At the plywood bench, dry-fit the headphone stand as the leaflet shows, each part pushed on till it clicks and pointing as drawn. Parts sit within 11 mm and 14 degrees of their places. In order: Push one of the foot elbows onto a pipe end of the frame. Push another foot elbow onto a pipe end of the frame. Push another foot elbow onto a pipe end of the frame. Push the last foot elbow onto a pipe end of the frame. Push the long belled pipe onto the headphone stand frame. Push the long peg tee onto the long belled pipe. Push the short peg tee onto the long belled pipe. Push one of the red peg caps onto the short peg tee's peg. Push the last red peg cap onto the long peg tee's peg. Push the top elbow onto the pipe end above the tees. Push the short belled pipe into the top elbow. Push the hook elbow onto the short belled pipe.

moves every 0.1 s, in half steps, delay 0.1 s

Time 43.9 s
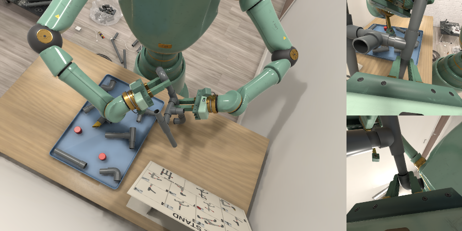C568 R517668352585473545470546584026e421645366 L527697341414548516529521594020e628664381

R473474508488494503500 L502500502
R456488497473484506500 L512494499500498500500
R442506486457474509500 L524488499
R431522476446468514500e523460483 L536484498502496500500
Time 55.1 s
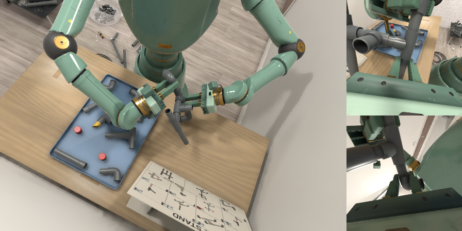C568 R524672352578479559455547576040e434647361 L533697344413549502515523596020e636662389

hold
R500498502
R503500503
R507502503502502500500 L500498500498498500500
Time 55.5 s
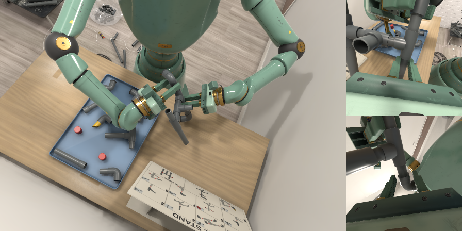C568 R524673352578479559455547576043e435647361 L533697344413549502515523596020e636662389

R506500501507510496500 L500500500495492503500
R504498499511522494500 L500500500491484504500
R500496498514530491500 L498500498487476507500
R500496498518536490500 L498498498486472509500
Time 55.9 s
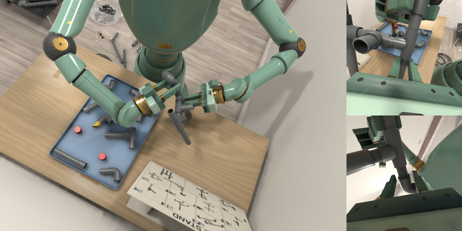C568 R525673352584471546468543585043e430651363 L533697343412546490504528596020e638663393

R499498496520538489500 L500498498486472509500
R499498496518536490500e460530531 L500496498486472509500
R500500498515528493500 L498496500487480507500
R500500500509518494460 L498496502491488504500e504502509
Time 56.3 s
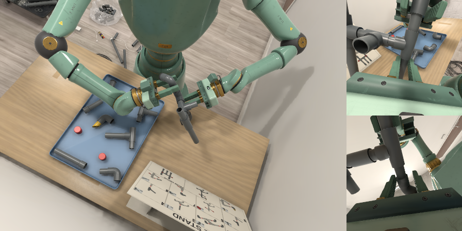C568 R526672351589461522491533594043e423656368 L532697342413539470485536592020e640663397

R500500500503508497460
R500500500502502500471 L500498500500498502500
hold
hold
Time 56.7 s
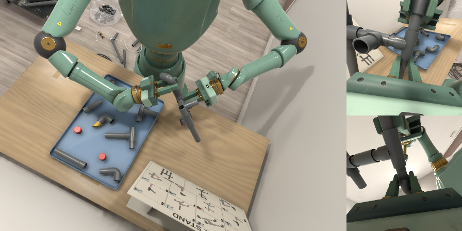C568 R526672351590459516497531595026e420659370 L532697343414538466482538590020e641664399

hold
R498500502491484506500 L500500500507512496500
R498500502482470512500 L500502502514524491500
R499500504477458515500 L502502502518534488500
R499502506477454515500 L501498506520540489500
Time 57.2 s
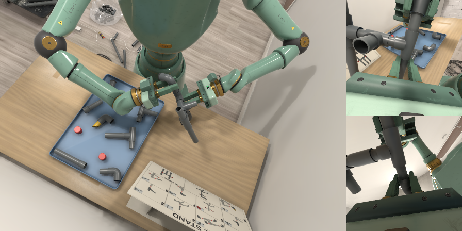C568 R525673351589464528486536592026e423655368 L532697343413542476490534594020e640660395

R499500504480464512500 L502494508515532493500
R500500502487478507500e537478482 L499494506507520496500
R502506500493490504500 L497492507502512500500
R505510497 L495488507
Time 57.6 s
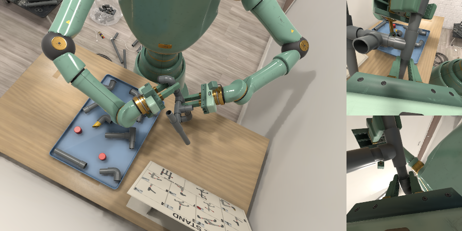C568 R525673352580477555459545579026e434648361 L533697343413549501514522597020e636659388

R507516494 L493486508498502502500
R507516494497502505500 L490482508497504505500
hold
hold
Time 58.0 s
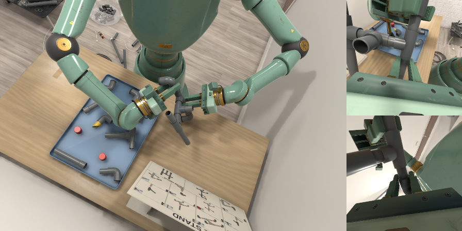C568 R526674352580477556458546579026e435649361 L533697343414550502514521597020e637659388

R500506498498502502500 L490490508497504505500
R496498501500502500500 L495498505497502503500
R496496501 L497500505
R496494501500500498500 L500502502498502500500
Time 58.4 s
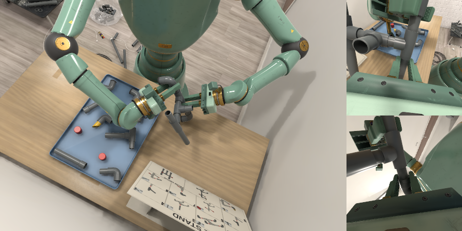C568 R525674352580478556458545579026e434648361 L533697343413550502514522597020e636659388

hold
hold
R498496500 L500502502
R500498502500500500520 L500500500500500500500
hold
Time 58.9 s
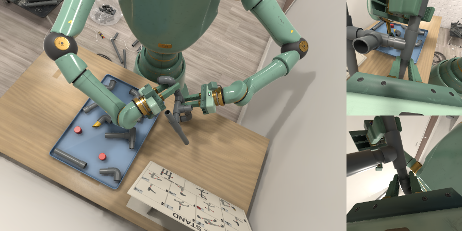C568 R525674352580478555458546579026e433648361 L533697344413550502515522597020e636659387

L500498500
hold
R498500500
R490504494
R481508488
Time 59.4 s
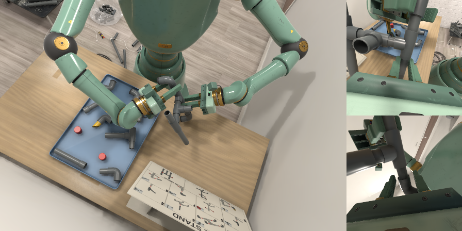C568 R525674352580478556458546578046e433648361 L533697343413550503515521597020e636659387

R468514476
R456518469500500500504
R453514471496496501500 L502496500500498498500
R449508480490492500500 L505492497503496495500
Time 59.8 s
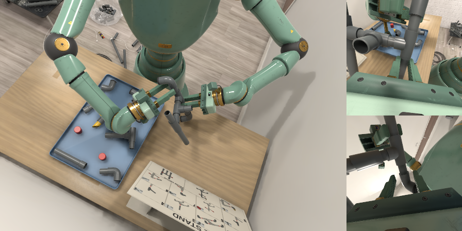C568 R519677347580478555458546579048e433650362 L533697343413550502515521597020e636659387

R430500490478486501500 L510484490509492486500
R410496499465478501500e483468498 L517478482513488477500
R396494502457472501500e483460496 L522476477516482470500
R391498505455470501500e481458498 L523482475519480467500
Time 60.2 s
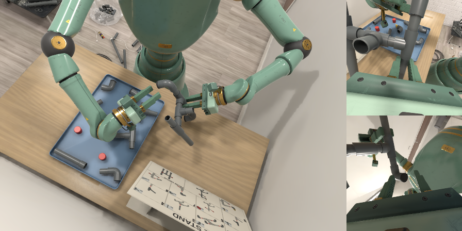C568 R501677344573491568449558563050e430645362 L535694340421561501510512599020e636652383

R395502506453468502500 L521490475521480467500
R402506509453468502500 L520498477521480467500
R408510512453466502500 L520506477519480467500
R413514515451466502500 L518514478519480465500
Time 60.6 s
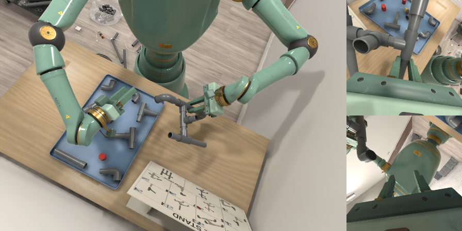C568 R479678345557517580438573529050e425637363 L540693335439579501495494600020e632645376

R422518517451466502500 L516526480521480465500
R426522518451468502500 L515534483521480465500
R434526518453468502500 L513542483519482465500
R441530521454468504500 L511550483519482467500
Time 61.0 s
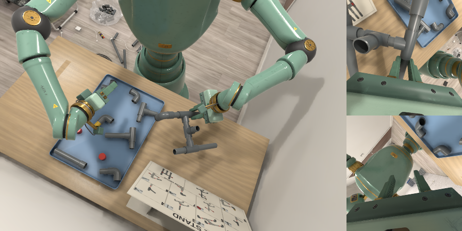C568 R463683348538546580434575488050e416628367 L544700331461592508477482596020e622641367

R450534523454468504500 L509560484521480467500
R456536526453468502500e449474540 L507566486519480467500
R465538528453470502500e452476541 L504564489514484472500
R471540529453470502500e450486545 L503558493511488477500
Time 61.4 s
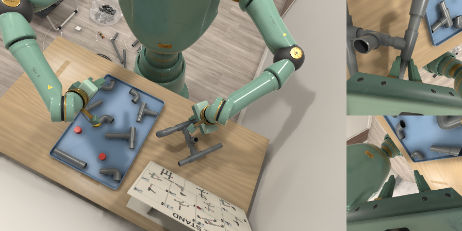C568 R453690353521569569439565454050e408624373 L545711327480596517460476588020e612642361

R480544531453470502500e451500547 L502542498505494487500
R485548536453470502500 L500528500
R494550538453472502500 L500514500500500500500
R502552538456472503500 L500506500500500500522
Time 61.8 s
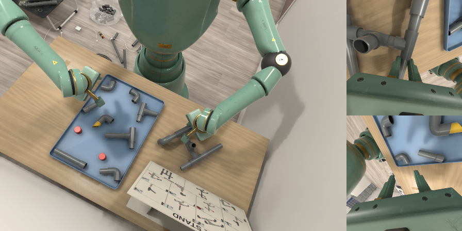C568 R449700359507590544453542422050e398623383 L546721326490597522452476585020e604646359

R509556543456470503500
R513554542459472501500
R516542535467478499500
R514528526478486501500 L500498502
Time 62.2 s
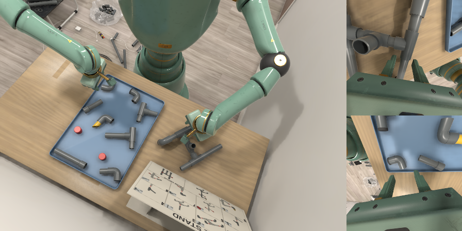C568 R450713369498599511473510404050e391628391 L546722326490597522452476585042e604647359

R507514515488492501500 L502488500
L503476495500500500508
L504456491
L507444486
